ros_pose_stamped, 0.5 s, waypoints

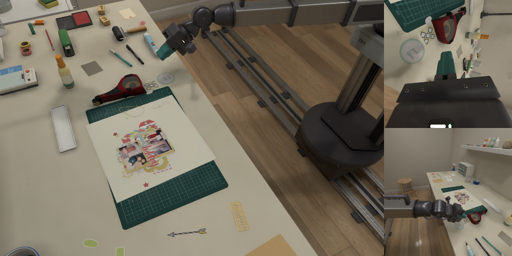R 912 -217 107, 82 0 -57, 57 0 82, 0. Base. Camera 1183 625 749, -27 -59 -76, -91 41 0
pose: {position: {x: 0.9121, y: -0.2168, z: 0.1066}, orientation: {x: 0.627, y: 0.627, z: 0.326, w: 0.328}}
gripper: {position: 0.0000}
base: {forward: 0.0000, left: 0.0000, turn_left: 0.000}

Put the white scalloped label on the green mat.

pose: {position: {x: 0.9121, y: -0.2168, z: 0.0491}, orientation: {x: 0.624, y: 0.624, z: 0.332, w: 0.334}}
